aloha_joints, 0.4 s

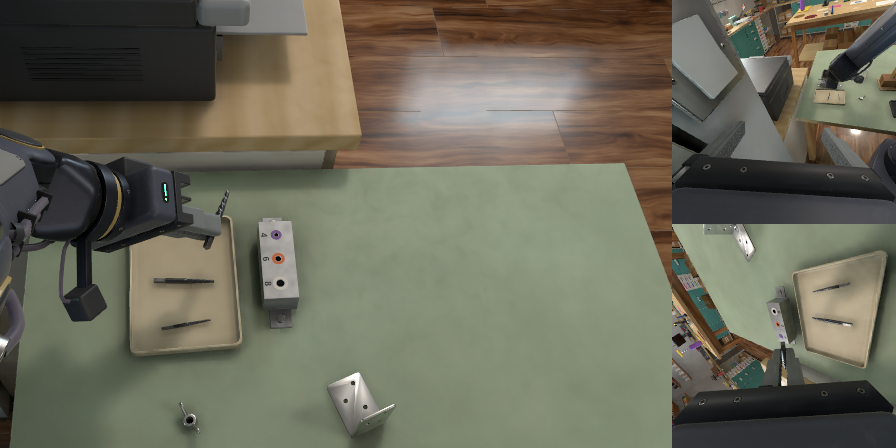R joints 20 11 9 128 84 -52 55, 390 -435 102, 30 -65 -70, 4 74 -67, 7. L joints -36 -13 -5 119 18 33 117, 363 20 343, 48 -72 -51, -88 -38 -29, 110. Torso joints 437. Camera 5 -479 765, 51 -12 -85, 1 -99 14
[-0.630, -0.228, -0.091, 2.073, 0.312, 0.571, 2.050, 1.00, 0.356, 0.193, 0.149, 2.237, 1.459, -0.904, 0.954, 0.06, 0.437]

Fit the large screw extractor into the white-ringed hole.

[-0.630, -0.228, -0.090, 2.074, 0.312, 0.571, 2.051, 1.00, 0.384, 0.140, 0.079, 2.315, 1.203, -0.863, 0.346, 0.00, 0.437]
